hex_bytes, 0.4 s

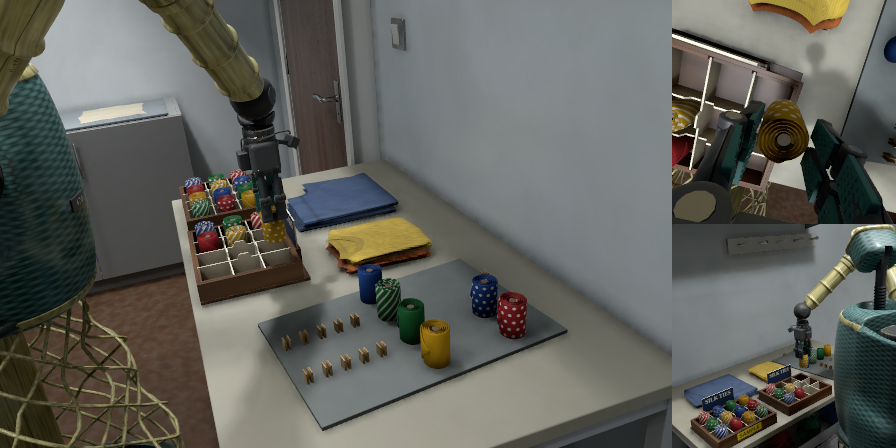R -178 450 1117, 1 100 0, 32 -1 -95, 48. Base. Camera 630, -4 41 91, 100 9 0

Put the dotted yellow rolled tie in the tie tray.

3C14DF7FC8067F783B99C800800800
